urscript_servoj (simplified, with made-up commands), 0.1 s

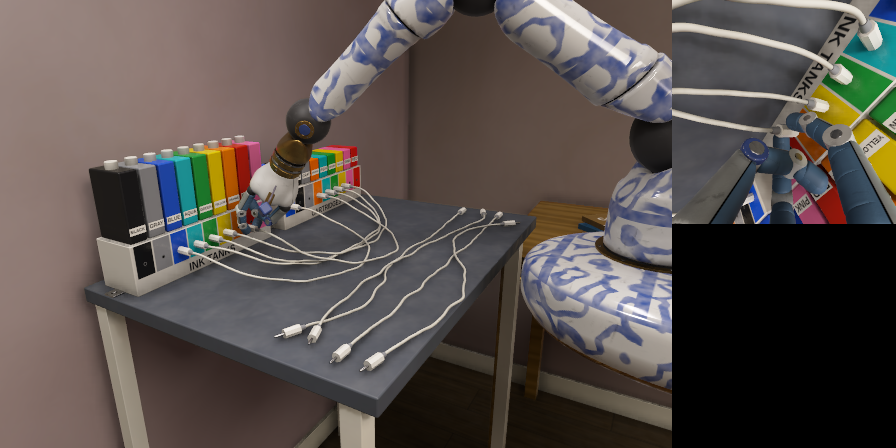R joints -24 46 -9 87 -13 14 29, 706 172 58, 57 3 -82, 82 4 57, 20, tips 0 28 100, 12 4 148, -12 3 148. Torso joints 536. Base. Camera 36 803 352, 57 -76 -31, -81 -59 -4
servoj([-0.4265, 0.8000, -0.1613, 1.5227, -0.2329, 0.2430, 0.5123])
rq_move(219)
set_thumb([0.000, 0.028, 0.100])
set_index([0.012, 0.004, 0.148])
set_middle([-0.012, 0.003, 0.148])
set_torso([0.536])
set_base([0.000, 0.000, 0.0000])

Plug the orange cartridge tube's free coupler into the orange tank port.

servoj([-0.4121, 0.8079, -0.1431, 1.5015, -0.2299, 0.2776, 0.4992])
rq_move(247)
set_thumb([0.000, 0.028, 0.101])
set_index([0.001, 0.002, 0.144])
set_middle([-0.001, 0.002, 0.143])
